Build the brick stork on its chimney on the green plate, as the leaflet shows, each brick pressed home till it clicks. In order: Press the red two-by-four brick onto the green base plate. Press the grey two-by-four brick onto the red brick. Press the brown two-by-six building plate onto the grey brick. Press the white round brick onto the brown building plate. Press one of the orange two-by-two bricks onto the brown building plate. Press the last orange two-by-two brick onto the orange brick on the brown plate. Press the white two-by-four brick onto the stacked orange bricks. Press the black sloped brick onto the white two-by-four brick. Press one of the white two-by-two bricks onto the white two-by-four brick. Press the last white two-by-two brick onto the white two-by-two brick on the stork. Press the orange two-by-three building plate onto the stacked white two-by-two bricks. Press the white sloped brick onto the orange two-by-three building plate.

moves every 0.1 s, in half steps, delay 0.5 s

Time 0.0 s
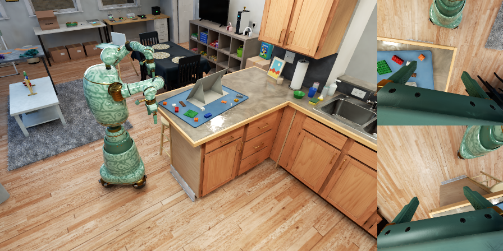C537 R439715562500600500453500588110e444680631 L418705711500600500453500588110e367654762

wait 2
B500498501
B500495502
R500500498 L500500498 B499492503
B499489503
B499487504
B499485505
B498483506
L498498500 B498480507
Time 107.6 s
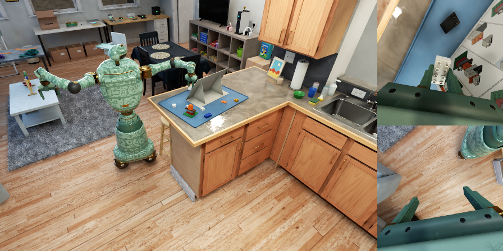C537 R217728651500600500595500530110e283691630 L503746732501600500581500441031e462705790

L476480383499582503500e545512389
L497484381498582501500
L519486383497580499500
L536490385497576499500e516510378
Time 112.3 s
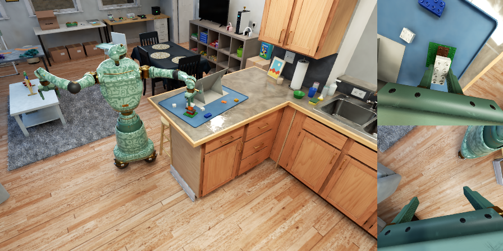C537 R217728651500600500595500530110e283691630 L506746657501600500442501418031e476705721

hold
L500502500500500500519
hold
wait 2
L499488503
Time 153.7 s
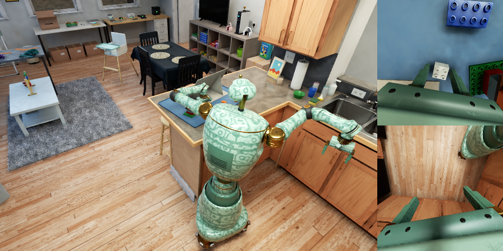C537 R714728481500600500419500559110e692691547 L532769673500600502414501449050e475708629

L500482500
L498462498
L496436497500496500500
L492414497500490500500
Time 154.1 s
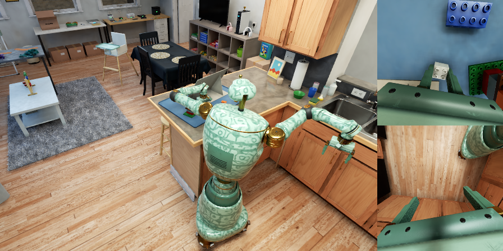C537 R714728481500600500419500559110e692691547 L532769673500600502414501449031e475708629

L479402489498482500500
L462400481498476500500
L443408474498472502500
L426422465498472502500
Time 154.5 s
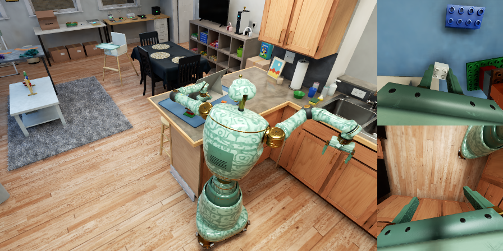C537 R714728481500600500419500559110e692691547 L531761673500600502415501448031e474708628

Re502500500 L417440460498474500500e468514457
Re500500502 L413454458498476500500e463502446
Re500500502 L418468462498476502500e464488442
L430480468498478502500e468482441
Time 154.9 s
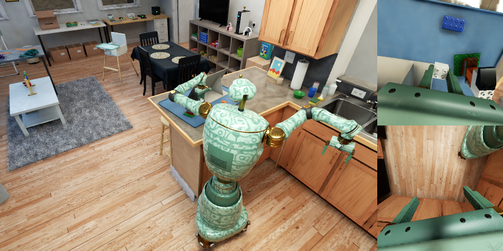C537 R714728481500600500419500559110e692691547 L524740670500600501424501435031e472708625

L453500477500486502500
L475518488500494502500
L490518497
hold
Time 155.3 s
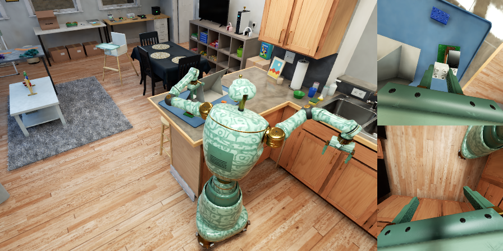C537 R714728481500600500419500559110e692691547 L506730661501600501438501422031e464710614

hold
L500500498
hold
hold
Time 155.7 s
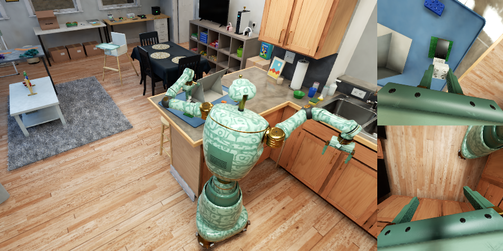C537 R714728481500600500419500559110e692691547 L500731658500600500443500418031e461710608

hold
L502506500
L504512503502500500500e499498496
L506514503
L508512503
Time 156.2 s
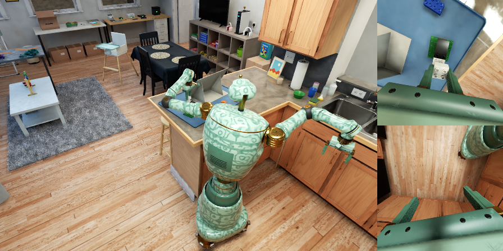C537 R714728481500600500419500559110e692691547 L500732658500600500443500418031e461710608

L504510503
L500510500
Le497492492
L498502498
L500500498
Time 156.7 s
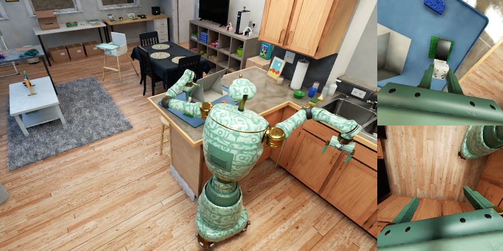C537 R714728481500600500419500559110e692691547 L501734659500600501443501418031e461710607

L502500498
L502500500
L500502502e498492498
L498502500e497488494
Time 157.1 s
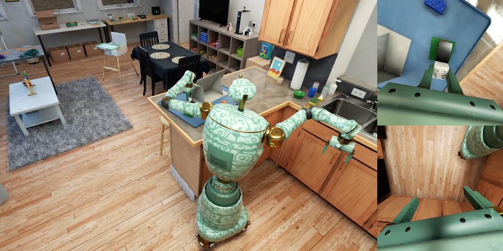C537 R714728481500600500419500559110e692692547 L501736659500600501443501418031e460709606

L499502496e497490492
L502502498
L504502501
L500502500
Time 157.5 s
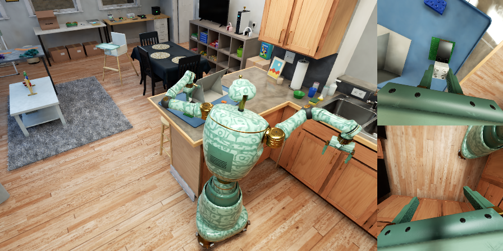C537 R714728481500600500419500559110e692691547 L501736659500600501443501418031e460709606

L496502501e499490496
L498504500e497492494
L500504498e499492496
L502510498
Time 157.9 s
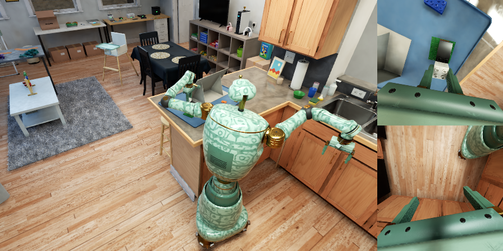C537 R714728481500600500419500559110e692692547 L501736659500600501443501418031e460707606

L502518498
L502518498
L502520498
hold
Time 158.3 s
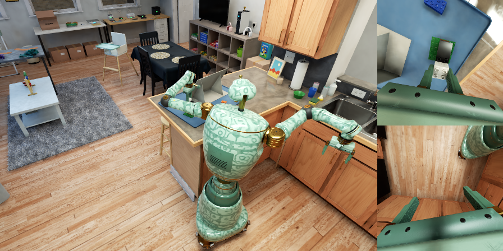C537 R714728481500600500419500559110e692691547 L501736659500600501443501418031e460706605

hold
L502512498
L502504498
hold
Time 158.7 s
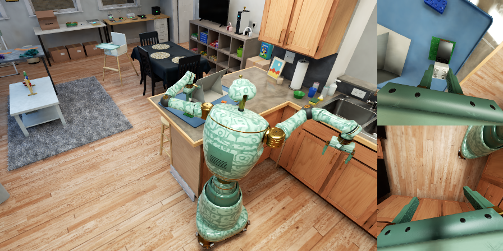C537 R714728481500600500419500559110e692691547 L501737659500600502443501418031e460705605

hold
L502502498
hold
hold
L502502498500500500519
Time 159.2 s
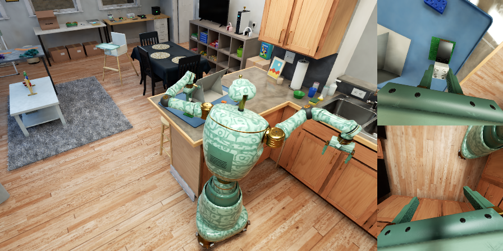C537 R714728481500600500419500559110e692692547 L501737659500600501443501418031e460705605

hold
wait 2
L498492500
L500476500
L506458501e507474511
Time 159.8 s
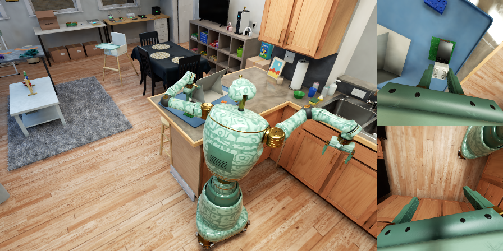C537 R714728481500600500419500559110e692691547 L501737659499600501443501418050e460705605

L516448504e511466520
L535456513498498500500e519468535
L559482524498496500500e529484554
L580510533500494500500
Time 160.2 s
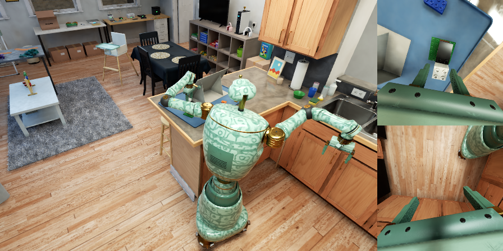C537 R714728481500600500419500559110e692691547 L501736659500600501443501418050e460705605

L593528541500494498500
L599538546500494498500
L600540548500494498500
L600540552500494500500e578542578
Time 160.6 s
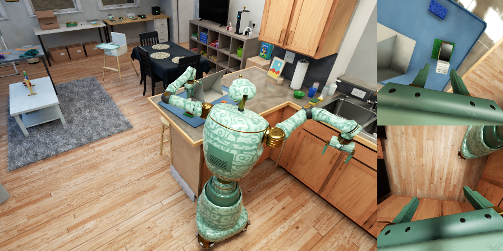C537 R714728481500600500419500559110e692691547 L506726661499600501444500417050e464699613

L597538556500494500500e579518568
L597536558502494500500e579504557
L595538558502492498500e578498549
L595538558502492498500e583498544
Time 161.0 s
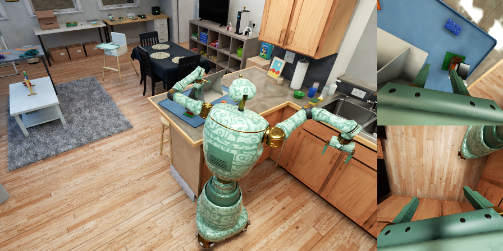C537 R714728482500600500419500559110e692691547 L529734672500600500448500414050e477708631

L595538558502494498500e591502541
L597538558502494500500e602510536
L597540558502494500500e607512529
L591540555502494498500e604504521
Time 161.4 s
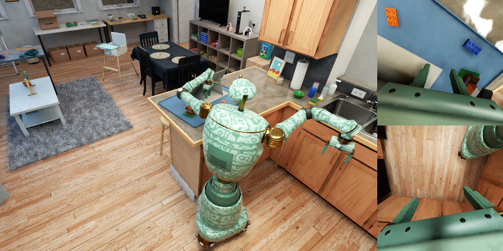C537 R714728482500600500419500559110e692691547 L548741682499600499452499412050e495710644

L582534550502496498500
L565526541502496498500
L548518531
L528510520
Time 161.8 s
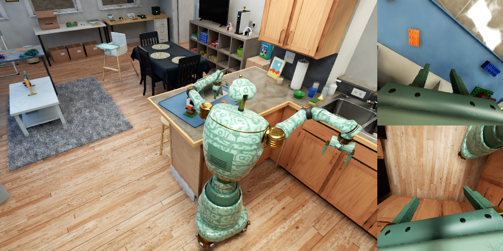C537 R714728481500600500419500559110e692691547 L568750695499600499457499410050e517711652

hold
hold
hold
hold
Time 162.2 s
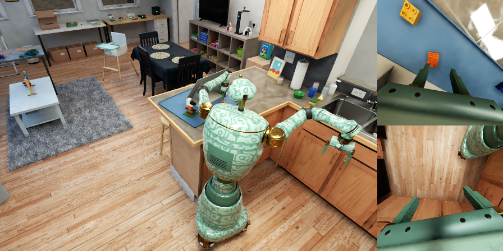C537 R714728482500600500419500559110e692691547 L586758705500600499460499409050e536712654

hold
hold
hold
L500512502502498500500
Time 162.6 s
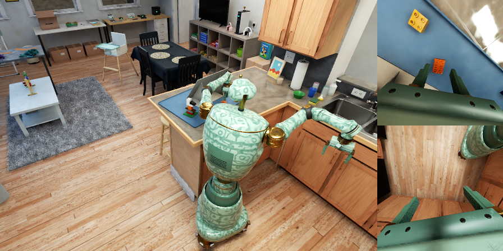C537 R714728481500600500419500559110e692691547 L587758706500600500459500409050e538711653

L497526504
L497538504502498500500
L497542504502496500500
L498536502
L498526500
hold
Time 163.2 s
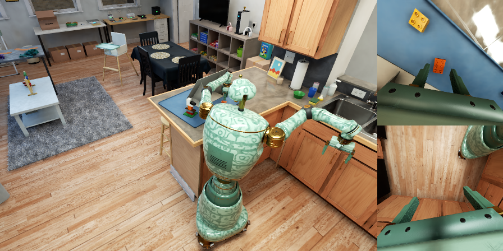C537 R714728481500600500419500559110e692691547 L587761706500600501460501408050e538713653

L500504498
hold
hold
L500498500500500500460
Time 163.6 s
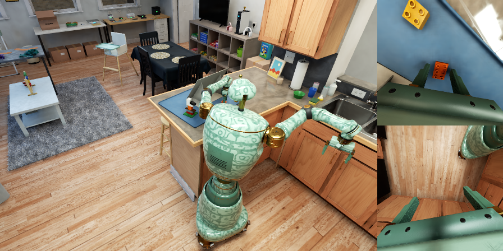C537 R714728481500600500419500559110e692691547 L586768707500600501462501408050e538717653

L500498500500500500460
L498498500500500500468
hold
L498496498
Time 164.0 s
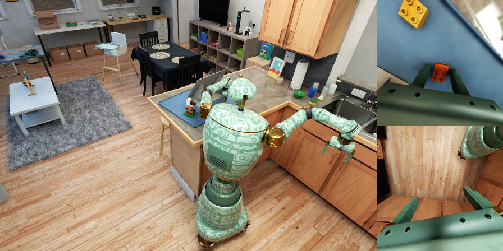C537 R714728481500600500419500559110e692691547 L586769707500600501462501408050e538717653

L500482498
L496464497
L481442489
L461428478500502500500
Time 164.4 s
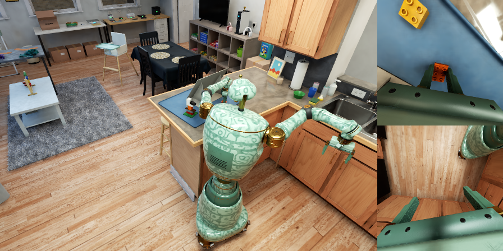C537 R714728481500600500419500559110e692691547 L586769707500600501462501408031e538717653

L432432464500504500500
L412444451498506500500
L401454444498506502500e386490480
L397460439498508502500
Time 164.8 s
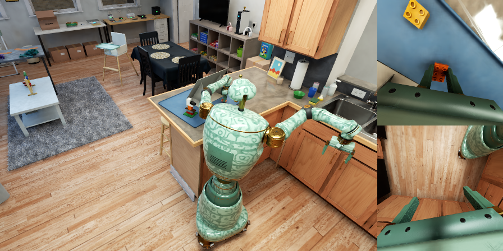C537 R714728482500600500419500559110e692691547 L585762706500600502462501408031e535714653

L398462437498508502500
L398462437498508500500
L398464435498508500500
L398464435496508501500
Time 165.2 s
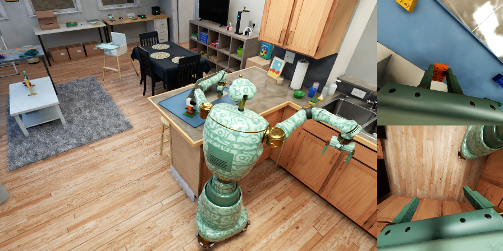C537 R714728481500600500419500559110e692691547 L566749695500600502458502409031e513709651

L400462438496506501500
L399462440498506502500
L397460441498508502500
L395460443498508500500
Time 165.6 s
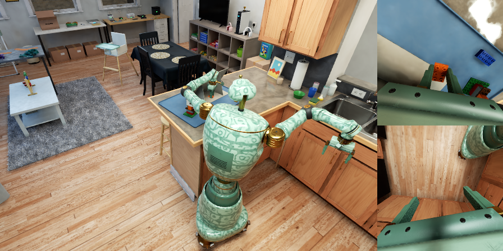C537 R714728481500600500419500559110e692691547 L547742684501600502453502412031e490707642

L396462447498508500500e442496421
L400464452498508502500e447476416
L411472459e456468421
L430486468500504502500e468470429
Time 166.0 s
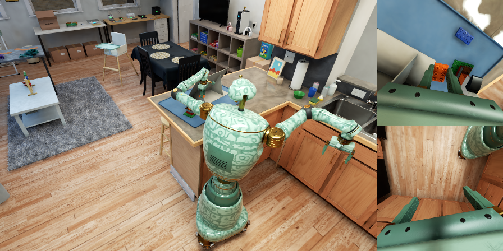C537 R714728481500600500419500559110e692691547 L523732669500600501448501415031e474706628

L456506482e479484451
L479522491e490494472
L492518497
hold
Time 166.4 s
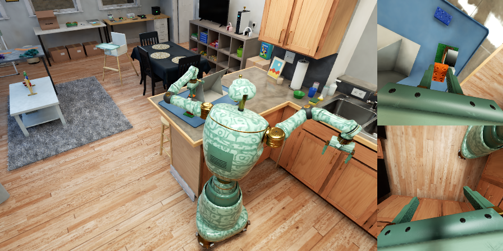C537 R714728481500600500419500559110e692692547 L505726660500600500444500417031e462702611

hold
hold
hold
hold
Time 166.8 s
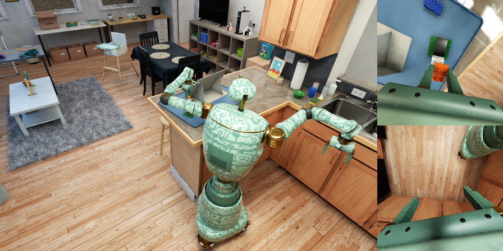C537 R714728481500600500419500559110e692692547 L499729658500600500443500418031e459700603

hold
L504502503
L509504505
L511506508e503494506
L511506506
L508506503500500498500
L502506500
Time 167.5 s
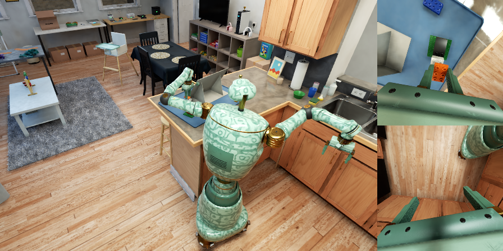C537 R714728481500600500419500559110e692691547 L499729658500600500443500418031e459700603

hold
L498502498
L500500498
L502500498
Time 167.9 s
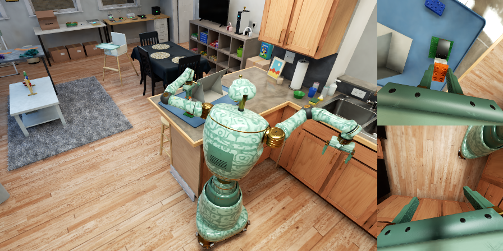C537 R714728481500600500419500559110e692691547 L501730659500600500443500418031e460700605

L502500502
L499500504
L498500500
L497500495
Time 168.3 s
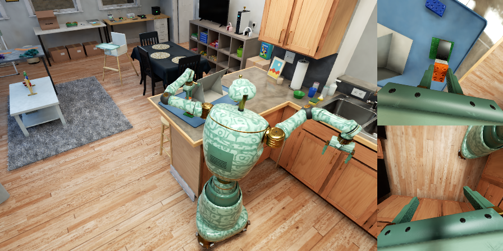C537 R714728481500600500419500559110e692691547 L501731659501600500443501418031e460700604

L500500498
L504500501
L500500502
L496502501
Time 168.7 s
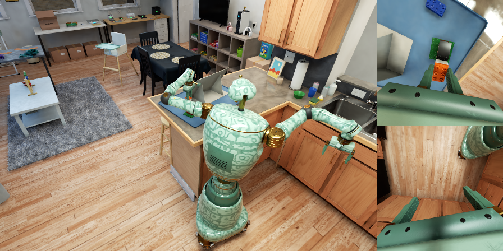C537 R714728481500600500419500559110e692691547 L501731659501600500443501418031e460700604

hold
L500502498
L502510498
L503516496
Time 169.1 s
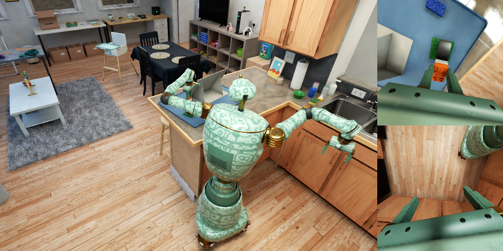C537 R714728481500600500419500559110e692691547 L501732659501600500443501418031e460700605

L503518496
L503516496
hold
hold
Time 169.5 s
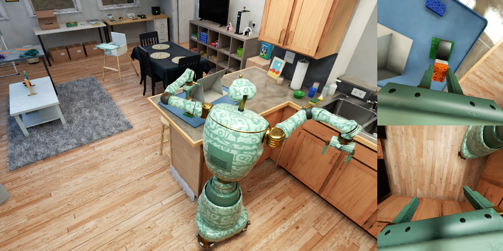C537 R714728481500600500419500559110e692691547 L501732659501600501443501418031e460700604

L502508498
L502502498
L503500496
hold
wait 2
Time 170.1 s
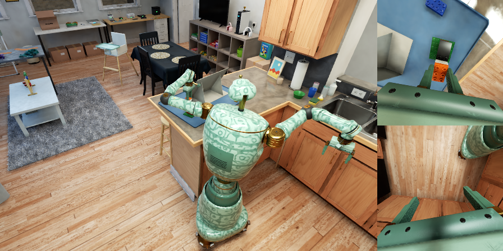C537 R714728481500600500419500559110e692692547 L501732659501600501443501418031e460700604

hold
L500500500500500500512
hold
hold
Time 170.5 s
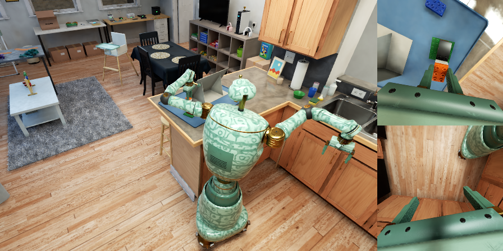C537 R714728481500600500419500559110e692691547 L501732659500600501443501418031e460700604

hold
L500498500
L500486500
L500470500500498500500
L500460500498488500500
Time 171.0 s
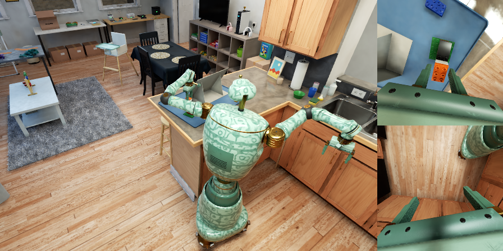C537 R714728481500600500419500559110e692691547 L501733659500600500443501418043e460700604

L498456502498476500500
L497460506500454500500e506470503
L495468509500434500500e506460497
L494474513500426500500e508468501
L494480517500424500500e507482507
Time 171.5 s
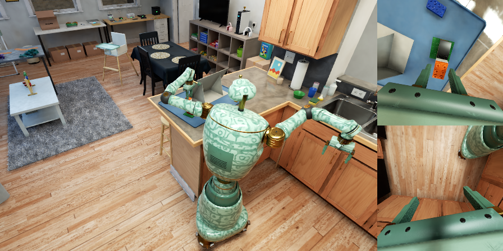C537 R714728481500600500419500559110e692691547 L501727659501600500446500416043e461698605

L491486523500428500500e507488509
L490492525500436500500e509486511
L490496527500460500500e509490511
L490498529502484500500
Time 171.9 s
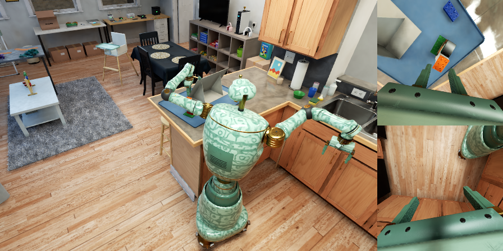C537 R714728481500600500419500559110e692692547 L500720661501600500487500401043e462691606

L493500519
hold
L498498500
hold
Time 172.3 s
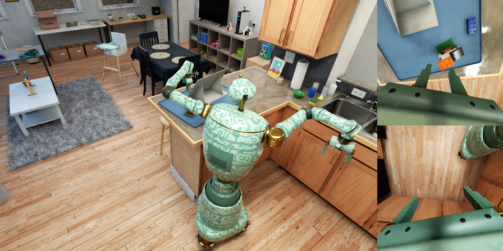C537 R714728481500600500419500559110e692691547 L499718666500600500531500405043e464689608

hold
B496501496
B487503490
B475505482
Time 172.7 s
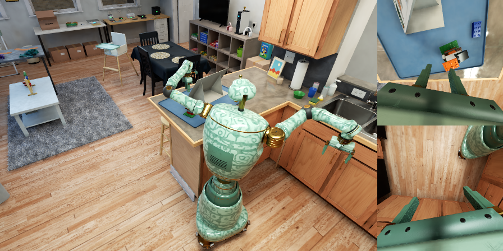C537 R714728481500600500419500559110e692691547 L498718669500600501532501405043e465689610

B465508474
B456510466
B449512461
B443514456
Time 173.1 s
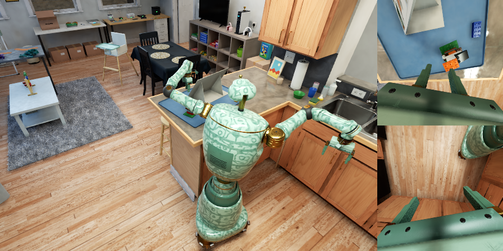C537 R711728477500600500420500560110e691692544 L498718669500600501530500405043e464689610

B438516453
B435516450
B435516450
B436516450
